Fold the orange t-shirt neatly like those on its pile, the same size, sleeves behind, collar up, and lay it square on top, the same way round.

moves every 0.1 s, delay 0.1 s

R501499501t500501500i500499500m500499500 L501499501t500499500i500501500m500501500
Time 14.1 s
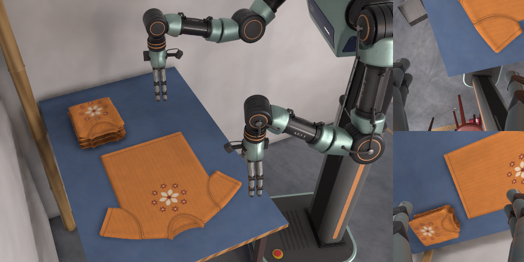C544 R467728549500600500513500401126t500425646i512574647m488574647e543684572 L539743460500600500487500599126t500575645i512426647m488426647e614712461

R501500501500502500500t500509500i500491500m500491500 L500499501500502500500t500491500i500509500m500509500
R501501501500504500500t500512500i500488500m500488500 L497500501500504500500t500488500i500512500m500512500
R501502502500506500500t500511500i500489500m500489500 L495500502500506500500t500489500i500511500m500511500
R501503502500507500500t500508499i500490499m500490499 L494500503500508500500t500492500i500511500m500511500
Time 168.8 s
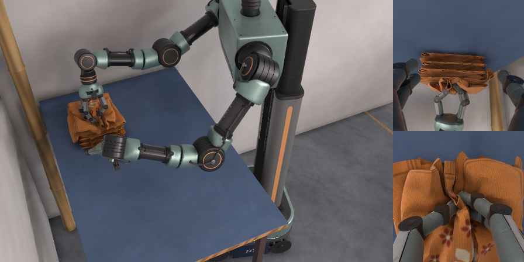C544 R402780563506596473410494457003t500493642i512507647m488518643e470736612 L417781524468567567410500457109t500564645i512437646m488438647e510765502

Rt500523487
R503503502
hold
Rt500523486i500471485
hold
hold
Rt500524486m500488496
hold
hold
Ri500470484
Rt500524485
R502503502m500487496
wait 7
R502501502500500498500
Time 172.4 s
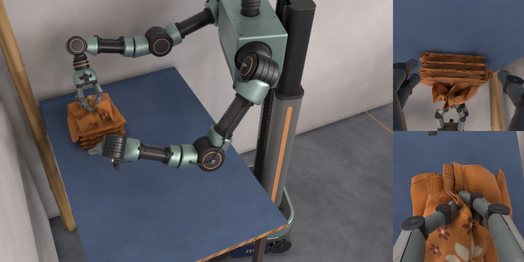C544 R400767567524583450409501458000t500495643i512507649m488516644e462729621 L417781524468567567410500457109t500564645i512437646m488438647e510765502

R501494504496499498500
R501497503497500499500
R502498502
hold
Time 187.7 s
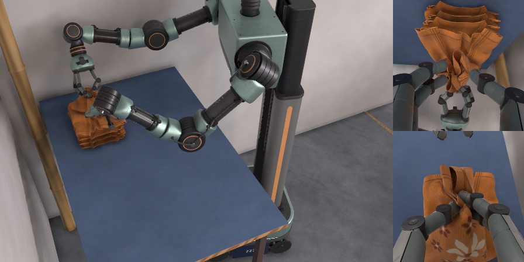C544 R398759574528576441409500458000t500495643i512507649m488516644e459727628 L413756546471575560410500456029t500524645i512477647m488477647e494758521

R502501499500500501500 L499494519498501499500
R502500499 L499495518498501499500
R503500499 L500496516
R503499499501500500500 L500497513498500500500
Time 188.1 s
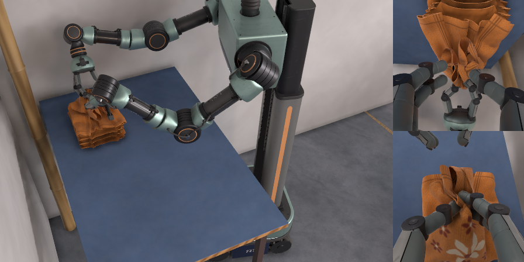C544 R398759574527576441409500458000t500495643i512507649m488516644e459727628 L412754553473577558409500458029t500524645i512477647m488477647e491757528

R503499499 L500498508
hold
hold
hold
L500499502i500501500m500502500
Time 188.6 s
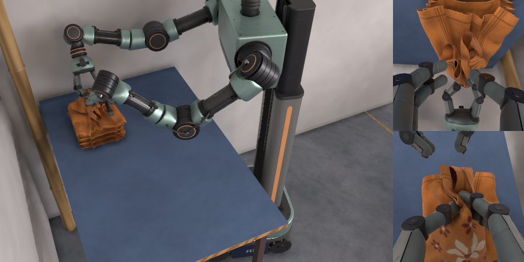C544 R399760574527577442409500458000t500495643i512507649m488516644e459727627 L412754555473578557409500458029t500524645i512477647m488477647e491756531

L499498506t500496500i500505500m500505500
L498498508
L498497509
L498498509t500495499i500505499m500505499
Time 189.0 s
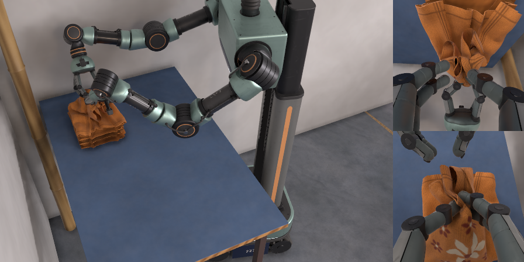C544 R399759574527577442409500458000t500495643i512507649m488516644e459727627 L410753559473578557409500458021t500520645i512482646m488482647e490755533

L498498509500500499500t500499501i500501500m500501500
L497499509t500495499i500505499m500505499
L497500509t500501501i500499501m500499501
L498503508
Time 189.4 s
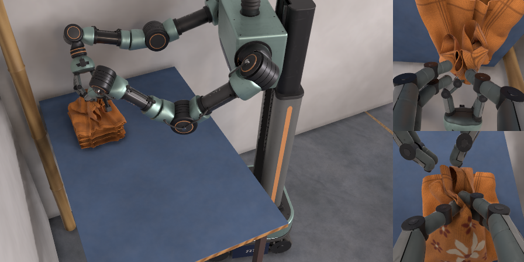C544 R399759574527577442409500458000t500495643i512507649m488516644e459727627 L409753562474578557409501458015t500517645i512485646m488485646e489754536

L499504507
L499505506m500498500
L499505504i500499500
hold
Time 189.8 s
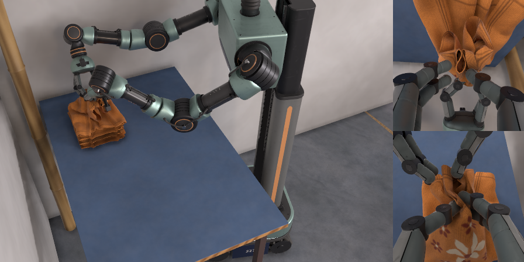C544 R399759574527577442409500458000t500495643i512507649m488516644e459727627 L408756564474578557409501458019t500519646i512483647m488482647e489754538

L501500501
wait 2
L501500500
L500501499
L500502499
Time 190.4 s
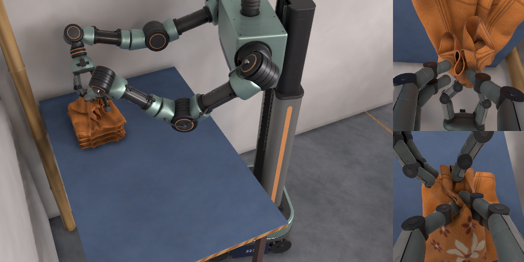C544 R399759574527577442409500458000t500495643i512507649m488516644e459727627 L408756564474578557409501458019t500519646i512482647m488482647e490754538

L501501500
hold
hold
L501499500
